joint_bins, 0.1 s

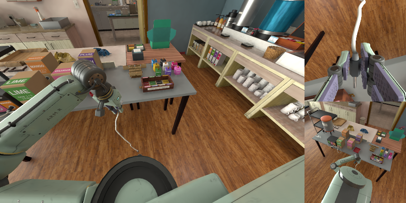R joints -77 92 64 134 -103 -95 -29, 586 33 924, 21 -12 -97, 50 87 0, 16. Torso joints 599. Base. Camera 231 -26 1328, 64 -22 -74, -32 -95 0

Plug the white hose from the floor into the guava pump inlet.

128 128 128 128 128 128 128 0 128 128 129 128
